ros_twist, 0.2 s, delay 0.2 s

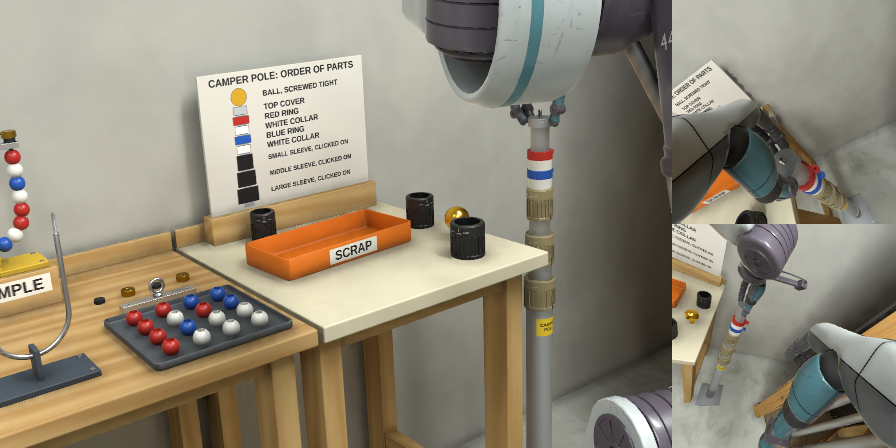R 540 -363 1166, 0 0 -100, 100 0 0, 119, tips 21 -14 152, 30 130 154, 6 130 155. L 796 -180 1059, -1 -1 -100, -88 -48 1, 44, tips 21 -26 153, 30 -90 155, 6 -90 154. Camera -815 522 1367, 95 -15 -29, -18 -98 -7

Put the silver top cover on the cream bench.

right_twist: {linear: {x: 0.000, y: 0.000, z: 0.000}, angular: {x: 0.00, y: 0.00, z: 0.00}}
right_gripper: {position: 0.119}
right_thumb: {thumb_x: 0.000, thumb_y: 0.000, thumb_z: 0.000}
right_index: {index_x: 0.000, index_y: 0.000, index_z: 0.000}
right_middle: {middle_x: 0.000, middle_y: 0.000, middle_z: 0.000}
left_twist: {linear: {x: 0.000, y: 0.000, z: 0.000}, angular: {x: 0.00, y: 0.00, z: 0.00}}
left_gripper: {position: 0.027}
left_thumb: {thumb_x: 0.003, thumb_y: -0.049, thumb_z: -0.006}
left_index: {index_x: -0.002, index_y: 0.030, index_z: -0.006}
left_middle: {middle_x: 0.001, middle_y: 0.016, middle_z: -0.004}
